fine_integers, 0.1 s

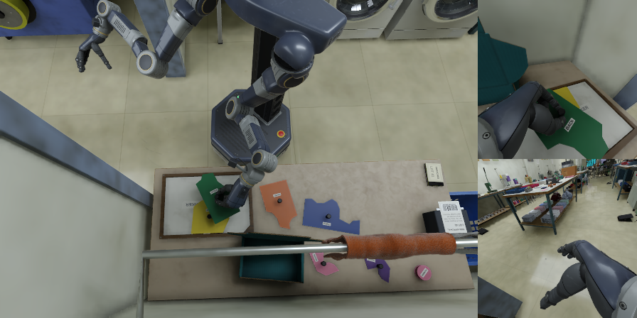R 499 -463 100, 44 55 -71, 78 -62 0, 96, tips 15 -12 123, 21 106 124, 4 106 125, -13 107 122, -28 104 102. L 512 304 84, 42 -52 -74, -78 -63 0, 5, tips 15 -30 124, 16 -56 126, 6 -44 64, -10 -43 57, -22 -41 52. Base. Camera 592 498 1133, -22 -22 -95, -71 70 0
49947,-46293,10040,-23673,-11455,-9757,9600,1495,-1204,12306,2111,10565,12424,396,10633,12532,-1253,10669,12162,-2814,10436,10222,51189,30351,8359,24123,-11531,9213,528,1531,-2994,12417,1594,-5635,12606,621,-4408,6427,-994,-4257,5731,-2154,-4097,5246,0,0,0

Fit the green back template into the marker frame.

49926,-46313,10059,-23668,-11449,-9760,9600,1492,-1200,12307,2112,10562,12425,393,10631,12533,-1256,10666,12164,-2816,10434,10224,55928,27782,8510,22807,-13247,8858,0,1623,-3713,12231,1716,-4864,12366,613,-4400,6403,-1001,-4274,5697,-2118,-4100,5250,1,-3,0
